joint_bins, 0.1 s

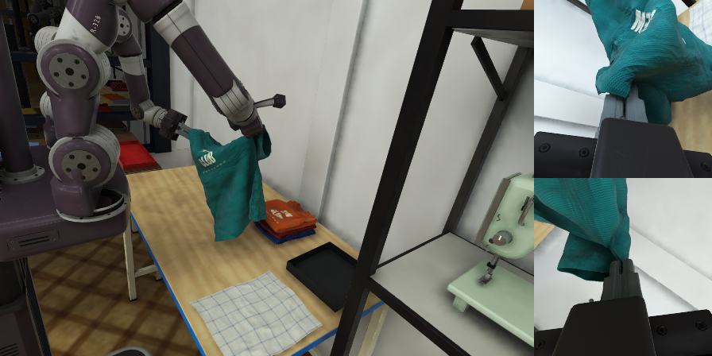R joints 17 0 11 128 -83 -47 -80, 473 -146 488, 70 54 -47, -7 70 71, 2. L joints 24 3 50 115 -82 -73 -56, 412 114 380, 56 -78 -26, -44 -2 -90, 6. Torso joints 847. Base. Camera 8 -829 711, 55 73 -41, 82 -56 11

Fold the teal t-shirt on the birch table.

133 128 131 128 127 121 130 1 129 118 123 133 132 134 128 9 129 128 128 128
